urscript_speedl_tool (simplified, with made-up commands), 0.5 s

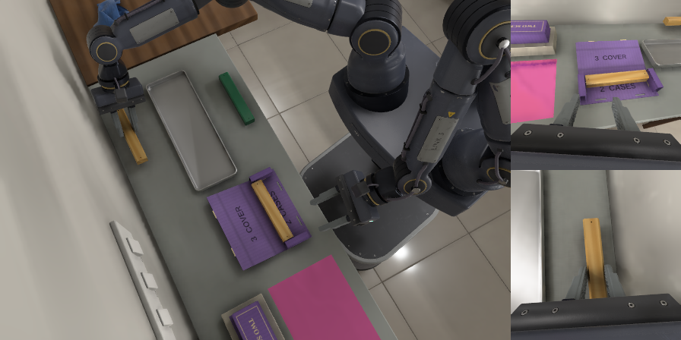R -322 973 482, 3 88 -47, -87 -21 -45, 27. L 146 948 254, -74 64 -20, -27 0 96, 52. Base. Camera 1021, 0 93 36, 100 0 0

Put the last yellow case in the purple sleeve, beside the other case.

right: speedl(in_tool([0.124, -0.054, -0.049, 0.05, -0.02, 0.02]), a=5)
right: rq_move(206)
left: speedl(in_tool([0.000, 0.000, 0.000, 0.00, 0.00, 0.00]), a=5)
left: rq_move(134)
set_base([0.000, 0.000, 0.000])
